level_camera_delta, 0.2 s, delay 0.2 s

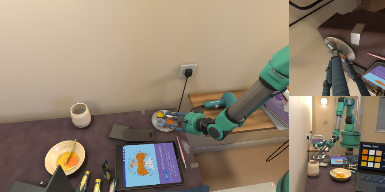R 181 833 648, -55 60 58, 41 80 -43, 53. Camera 880, 4 72 70, 100 -5 0

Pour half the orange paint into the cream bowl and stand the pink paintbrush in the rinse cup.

R501508500500500500512
